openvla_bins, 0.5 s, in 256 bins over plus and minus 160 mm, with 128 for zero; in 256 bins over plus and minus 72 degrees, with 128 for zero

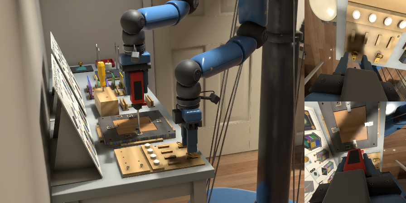R -52 -38 1367, 5 94 33, 96 -13 23, 46. L 111 130 1240, 5 94 32, -22 -31 93, 40. Base. Camera 585, -5 -94 -33

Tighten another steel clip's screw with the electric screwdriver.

128 128 128 128 128 128 99 128 128 128 128 128 128 108 128 128 128
